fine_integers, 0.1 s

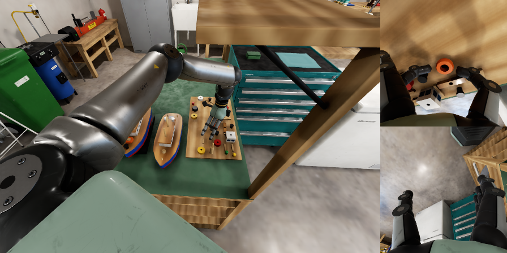R 379 -396 1134, 0 1 -100, 0 100 1, 126, tips 0 -75 145, 23 74 147, 0 74 147, -23 74 147. L 647 215 866, -7 0 -100, 100 -7 -7, 45, tips 0 33 129, 23 -102 130, 0 -30 131, -23 -100 132. Base. Head 33 48. Camera 121 41 1466, 56 36 -75, 54 -84 0
37922,-39641,113354,-20,31412,111,12610,0,-7532,14508,2303,7364,14673,0,7364,14674,-2303,7364,14674,64689,21469,86556,-22606,-21149,742,4521,0,3255,12875,2303,-10169,13007,0,-3036,13073,-2303,-9968,13177,0,0,0,5725,8413

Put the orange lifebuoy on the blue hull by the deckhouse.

37916,-39652,113351,-20,31418,99,12610,0,-7528,14510,2303,7360,14675,0,7360,14675,-2303,7360,14675,64719,21555,86078,-22607,-21166,727,4581,0,3265,12862,2303,-10315,12951,0,-3065,13082,-2303,-10357,12806,2,-1,1,5722,8408
